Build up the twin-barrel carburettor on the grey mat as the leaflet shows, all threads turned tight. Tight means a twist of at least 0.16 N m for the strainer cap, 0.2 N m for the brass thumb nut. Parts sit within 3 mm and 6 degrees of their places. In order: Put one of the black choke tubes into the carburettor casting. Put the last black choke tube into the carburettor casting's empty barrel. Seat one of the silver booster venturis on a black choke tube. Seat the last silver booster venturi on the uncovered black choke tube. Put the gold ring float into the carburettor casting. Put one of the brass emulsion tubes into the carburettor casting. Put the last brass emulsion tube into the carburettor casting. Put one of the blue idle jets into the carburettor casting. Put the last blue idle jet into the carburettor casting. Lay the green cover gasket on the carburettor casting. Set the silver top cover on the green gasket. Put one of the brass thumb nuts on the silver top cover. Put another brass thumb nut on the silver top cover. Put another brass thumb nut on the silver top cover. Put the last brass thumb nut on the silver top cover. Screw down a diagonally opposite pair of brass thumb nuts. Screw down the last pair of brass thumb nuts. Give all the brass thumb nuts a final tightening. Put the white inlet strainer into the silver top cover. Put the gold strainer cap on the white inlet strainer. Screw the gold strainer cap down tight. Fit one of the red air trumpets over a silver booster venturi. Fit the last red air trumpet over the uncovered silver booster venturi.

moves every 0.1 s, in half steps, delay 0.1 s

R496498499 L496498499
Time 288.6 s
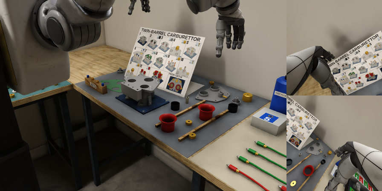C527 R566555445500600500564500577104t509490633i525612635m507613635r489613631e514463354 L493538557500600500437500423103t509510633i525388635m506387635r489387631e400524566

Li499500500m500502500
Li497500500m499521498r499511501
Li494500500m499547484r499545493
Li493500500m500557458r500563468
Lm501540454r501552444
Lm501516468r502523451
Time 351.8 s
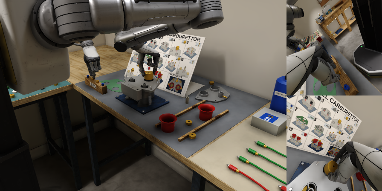C527 R504600507499600500590500543022t514523634i516575635m507548568r489546560e545523441 L430615541504600495446506584011t515469634i516430636m507453580r489456571e361501570

R500510497t500515497 L497510498500482500500e470528502
R500512497t500515497 L498512496500486500500e480526502
R500512497t500515497 L500512497500492500500e490522503
R500514497t500515497
R501512498t500515497
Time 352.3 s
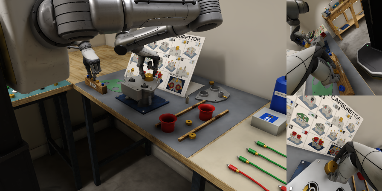C527 R504603507500600500590500543022t514523634i516575635m507548568r489546560e545525441 L429618541504600495436506577010t515468634i516430636m507453580r489456571e354508570

R501506498t500515497
Rt500515497
Rt500515497
Rt500515497
Rt500509498i501492498 Lt500498500i500504500
Rt500501500i500499500 Lt501496500i501506500
R501498498500502500500t500499500i500501500 Li501506500
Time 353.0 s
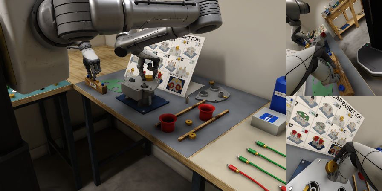C527 R504604507500600500590500543022t514523634i516575635m507548568r489546560e544527441 L429618541504600496436506577010t516468634i516431636m507453580r489456571e354508570

Lt501495500i501506500
Rt500499500i500501500 Lt501495500i501506500
Rt500499500 Lt501494500i500501500
Rt499496500i500504500 Lt501494500i500501499
Rt499493500i500509500m500499505r500498505 Lt501493500
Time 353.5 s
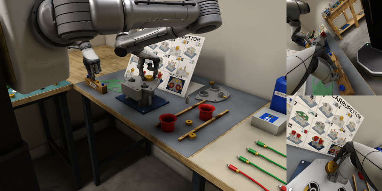C527 R504604507500600500591500542026t514521634i516577636m507548568r489546560e544527441 L429618541504600496436506577003t516465635i517437637m507453580r489456571e354508570

R500486497t499495500m500498508e499484504 Lt501496499i500503499
R501460498500504500500t500498500m500498508r500499507 Lt501492498i501509498m500500499r500500499
R512436497500512503500m499500507r500499506 L501504496t501487496i502514496m500500496r500500497
R534424496499524504500r500499505 L501500496t502483494i503518494
R559430495499532504500r500499503 L501488496t502483494i503516494m500500497r500500497
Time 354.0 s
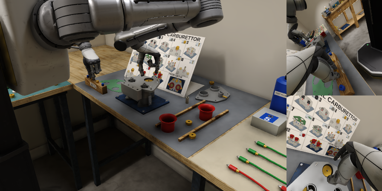C527 R504599507499600500592501540035t513515634i516586636m507546576r489544567e545521440 L429618541503600496436505577001t516463635i517438636m507453579r489456571e354508570

R579446496499536504500m500500501e514456463 L500470497t502484494m500500497r500500497
R592464493499536504500m500500501r500500501e512468461 L498454496t501484495m500500497r500500497e481480495
R597476492502536504500e512482461 L500448497t501484495m500500497r500500497e475484493
R597490492502534504500e510494465 L505448491t501484495m500500497r500499497e482484494
R599496493502534504500 L519444482500500500500t502484494m500500497r500499497e498480496
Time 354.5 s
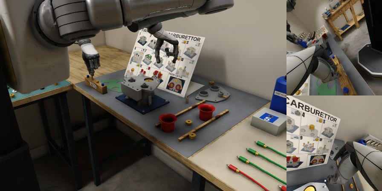C527 R526584506494600501600506507035t513515634i516586636m506547580r489543571e548511430 L429610541504600496436506577001t516462635i518439636m507452573r489456565e350504569

R600504492502536504500 L535448464t502484494m500500497r500499497e521478499
R600512492502536504500 L555452449t502484494m500500497
R600520492502534504500 L567458436t502484495m500499497r500499498
R597524492503534502500 L572466430t502484495
R595528492503536502500 L572472430t502484495r500499499
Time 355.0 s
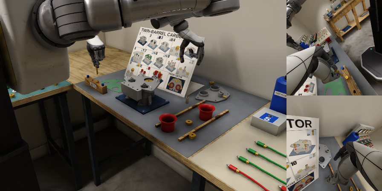C527 R553586505490599505596511475035t513515634i516586636m506547580r489543571e550512423 L440597531504600496436506577001t516462634i518439636m507452569r489455561e358496568

R589534493503536502500 L571476431t502484495
R585540495504534501500e497532520 L572482430500498497500t502484495
R583550494504534501500e495536526 L574486428t502484495
R575560495504536501500e490544535 L572490430t502484495
R562572495504536501500e486552537 L571494431t502484495
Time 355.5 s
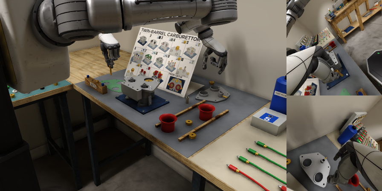C527 R576595504489599511584515448035t513515634i516586636m506547580r489543571e550520426 L459592514504600496435506576001t516463634i518439636m507451568r489454560e383491566

R544574496506532499500 L561502441
R522568497504524498500 L542512459
R506548499501514498500 L521516476
R497520500501506498500 L505512491
R494502501 L498506499
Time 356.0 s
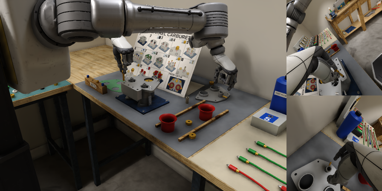C527 R590615503491598517565519427035t513516634i516586636m506547580r489543571e547532433 L475593499504600496435506576001t516463634i518439636m507451568r489454560e402492561

hold
hold
L497500500
hold
hold
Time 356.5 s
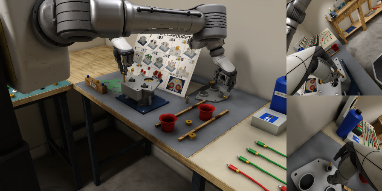C527 R589615503491598518565519426035t513516634i516586636m506547580r489543571e547532433 L475594498504600496435506576001t516463634i518439636m507451568r489454560e403493561

L496498499
R494496501 L493498499
R494494501
R494496501
hold
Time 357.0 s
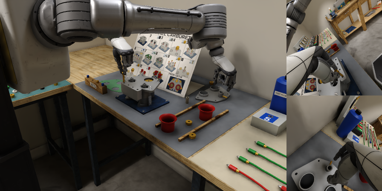C527 R589615504491598518565519426035t513516634i516586636m506547580r489543571e547532433 L475594499505600496435506576001t516463634i518439636m507451568r489454560e402493561

hold
L497498500
L497498500501500498500
L497500500
L497502500
L497504500
L498504499
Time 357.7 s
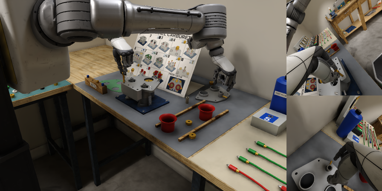C527 R589615504491598518565519426035t513516634i516586636m506547580r489543571e547532433 L475595499505600496435506576001t516463634i518439636m507451568r489454560e402494561

L498506499
L496506499
L496502499
hold
hold
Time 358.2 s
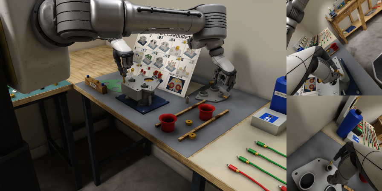C527 R589615504491598518565519426035t513516634i516586636m506547580r489543571e547532433 L475596499505600496435506576001t516463634i518439636m507451568r489454560e402495562

L498512499
L498528499
L497534500
L497530500
L497518500
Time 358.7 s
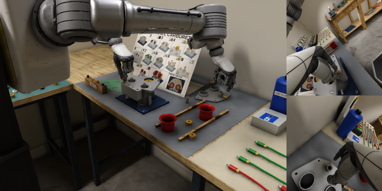C527 R589615504491598518565519426035t513515634i516586636m506547580r489543571e547532433 L475602499505600496435506576001t516463634i518439636m507451568r489454560e403500562

L496508499
hold
hold
hold
L497498500500502500500t502492498i501508498
Lt500501500i500501500
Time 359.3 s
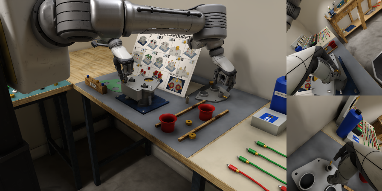C527 R589615504491598518565519426035t513516634i516586636m506547580r489543571e547532433 L475604499505600496435506576001t516462634i518439636m507451568r489454560e404502563

Li500499500
hold
Lt500501500
Li500499500
Lt499504499i499495499m500500501r500500501
L497494498t499505500i498492499m500500502r500502505
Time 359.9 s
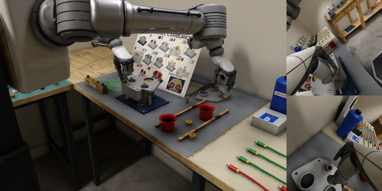C527 R589615504491598518565519426035t513516634i516586636m506547580r489543571e547532433 L475604499505600496436506577005t516465635i518436636m507451568r489454560e404502563

L496472499500494500500t500503500i499494499m500502507r500501506
L491448505500488500500i499498500m500501505r500501506
L470442522500478500500m500501507r500501506
L451450540500470500500m500500506
L435472554500466500500m499500506r500501503
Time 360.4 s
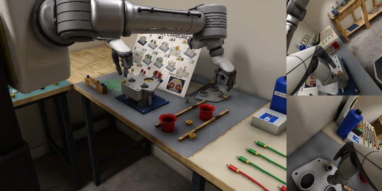C527 R589615504491598518565519426035t513516634i516586636m506547580r489543571e547532433 L472595501505600497429506570011t515469634i516430635m507453574r489456568e399493562

L427494562500464500500m499500502
L425512564500464500500m500500501
L428524560499464502500
L430536557499464502500m500500501
L431544556500464503500e424536510
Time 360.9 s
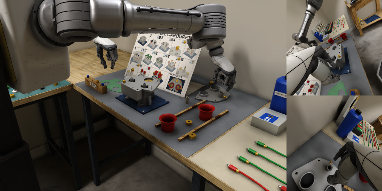C527 R589615504491598518565519426035t513516634i516586636m506547580r489543571e547532433 L454595517506600498410507543011t515469634i516430635m507453580r489457571e373491567

L437552552502464501500e434542507
L444558545502464501500e441554507
L459558534500470500500e461556508
L475550519500480500500e485550506
L489530507502490501500
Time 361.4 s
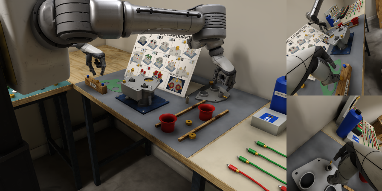C527 R589615504492598518565519426035t513515634i516586636m506547580r489543571e547532433 L439609531506600499401506511011t515469634i516430635m507453580r489457571e354504569

hold
hold
hold
hold
hold
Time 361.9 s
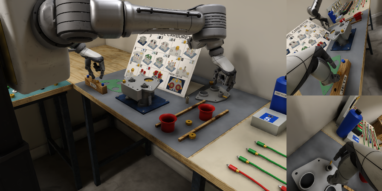C527 R589615504491598518565519426035t513516634i516586636m506547580r489543571e547533433 L437613532506600500400506507011t515469634i516430635m507453580r489457571e354507570

L500498497
L502498497
hold
hold
hold
L497504498500492500500
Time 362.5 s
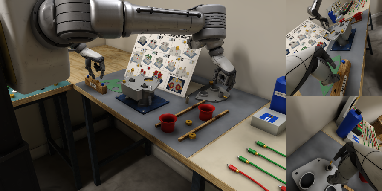C527 R589615504491598518565519426035t513516634i516586636m506547580r489543571e547533433 L438613532506600500400506507011t515469634i516430635m507453580r489457571e355507570

L497508498500484500500
L498508499500482500500e495524504
L500508497500482497500
L497510498501480498500
L497510498500480500500
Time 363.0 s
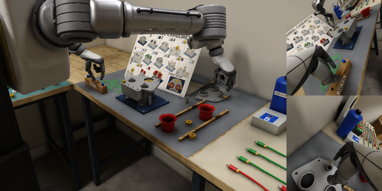C527 R589615504491598518565519426035t513516634i516586636m506547580r489543571e547533433 L438615532506600500400506492011t515469634i516430635m507453580r489457571e354512570

L498512496500486500500
L500514497500490500500
L500510500
hold
L498498499501500498500
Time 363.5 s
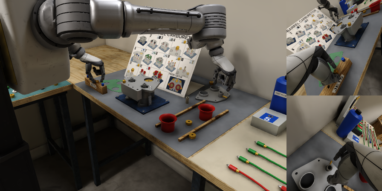C527 R589615504491598518565519426035t513515634i516586636m506547580r489543571e547533433 L437619532506600501402506482011t515469634i516430635m507453580r489457571e355517571

hold
hold
Lt500497500i500502500
Lt500499500i500505500
hold
Li500506500
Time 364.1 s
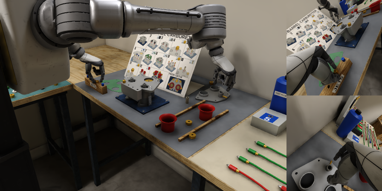C527 R589615504491598518565519426035t513516634i516586636m506547580r489543571e547533433 L437618532506600501402506482010t515469635i516432636m507453580r489457571e355517571

Li501505500
Li501506500
Li501506500
Lt500495499i500504499
Lt501490498i501508497m500500498r500500499
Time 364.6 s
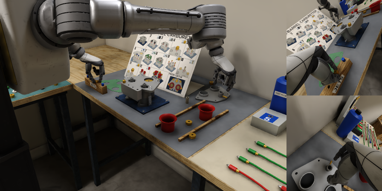C527 R589615504491598518565519426035t513515634i516586636m506547580r489543571e547533433 L438618532506600501402506482007t515469635i517438637m507453580r489457571e355517571

Lt501484496i502513495m500500496r500500497
L498496499t502483495i503514494
L498476499t502482495i503516494m500500497r500500497
L498452499t502483495m500500497r500500497
L497442498t501489497i502513496m500500497r500500497
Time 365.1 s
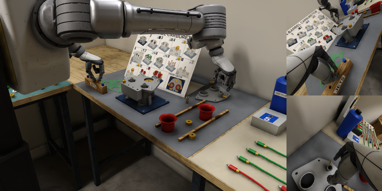C527 R589615504491598518565519426035t513516634i516586636m506547580r489543571e547533433 L438615532506600501402506482001t516464634i518440636m507453576r489457567e354516571

L502440494500502500500t501490497i501511496m500500497r500500497e498444493
L515432484500514500500t501488497i501513495m500500497r500499497e512432491
L530424471500528500500t501493498i501508497m500500497r500499497
L547428456502534501500t500494499i501506498m500500497r500499498
L559438440500536500500m500499498r500498499
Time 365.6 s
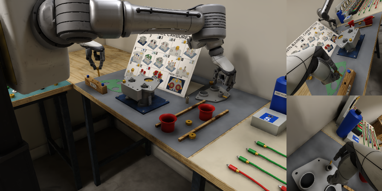C527 R589615504491598518565519426035t513516634i516586636m506547580r489543571e547533433 L442597528507600500400507496002t516465634i518440636m507453571r489456562e354499568

L568450432500538500500
L572458430500538500500t501493498e606450481
L572464427500538500500
L572470427500536500500t501491497i501508497
L573476425498536499500t501490497i502510497
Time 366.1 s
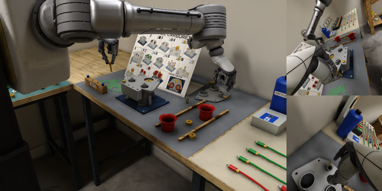C527 R589615504491598518565519426035t513516634i516586636m506547580r489543571e547533433 L461586509505600499405505531003t516465634i517440636m507452570r489454562e379484564

L576484425498538499500t501489497i502511496m500500499r500500499
L576492425498538499500t501488496i502513495
L575500426498536499500t501486496i502514495
L571516431498536499500t501485496i502514495m500500499
L565530436500534497500t501485496
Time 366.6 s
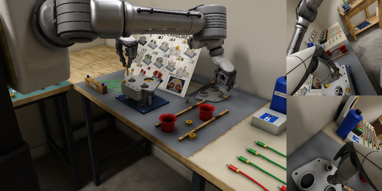C527 R589615504491598518565519426035t513516634i516586636m506547580r489543571e547533433 L482584489504600497422505562002t516464634i517441636m507452569r489454561e407481554

L543542458500528497500t501486496
L522546479498520499500t501486495i503515494
L505534494t501486495r500499499
L497516500500502497500t501486495
L496504502t500488497i501512496
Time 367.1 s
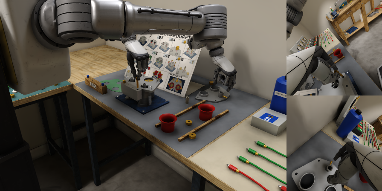C527 R589615504491598518565519426035t513515634i516586636m506547580r489543571e547532433 L491594480503600495435505576002t516464634i518441636m507452568r489453560e423491548

R497496498 Lt500493498i500507497
Lt500494499i500506498r500501501
Lt500493499m500500501r500501502
Lt500493498m500500502
Lt500493498
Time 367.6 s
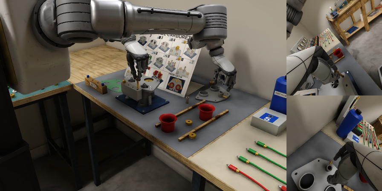C527 R589615503491598518565519426035t513516634i516586636m506547580r489543571e547532433 L491594481504600496435506576003t516465634i517440636m507452569r489454561e423492549

L496498499
L494498501
Lt500494498
Lt500494498
Lt500494498
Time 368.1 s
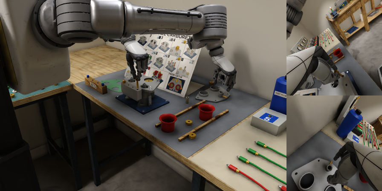C527 R589615504491598518565519426035t513516634i516586636m506547580r489543571e547532433 L491594481504600496435506576003t516465634i517440636m507452570r489454562e422492549

Lt500494499
L497500498502500501500t500493499
L499500494505500506500t500493499r500501501
L499502494507500508500t500493498
L498502496t499493498
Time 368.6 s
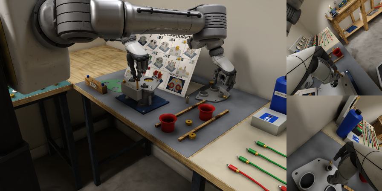C527 R589615504491598518565519426035t513515634i516586636m506547580r489543571e547532433 L491594481502600497435503576003t516465635i517440636m507452570r489454562e424490547

L496502499t499493498
L496504502t499494498
L496506502t499494498
L496506499t499493498
L497504498t499493498
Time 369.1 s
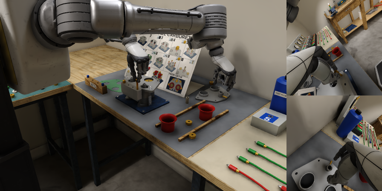C527 R589615504491598518565519426035t513516634i516586636m506547580r489543571e547532433 L491596481500600499435501576003t516465634i517440636m507452570r489455563e426489545

Lt499493498
Lt499493498
Lt499493498
Lt499493498
L497506500t499493498
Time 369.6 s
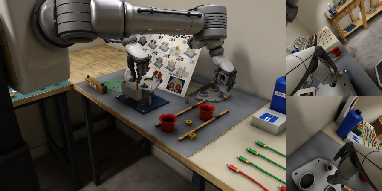C527 R589615503491598518565519426035t513516634i516586636m506547580r489543571e547532433 L491596480500600499435501576003t516465634i517440636m507452570r489455563e426490545

L498520499t499494498
L498530499t499494498
L497532500t499493498
L497524500t499493499
L496512499t499493499
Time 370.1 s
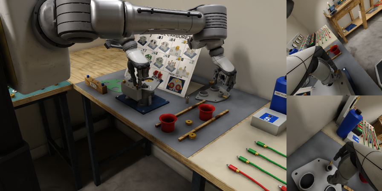C527 R589615504491598518565519426035t513516634i516586636m506547580r489543571e547532433 L491602480500600499435501576003t516465634i517440636m507452570r489455563e428495546

L496504499t499493498
Lt499493498
Lt499494498
Lt499494498
Lt499494498
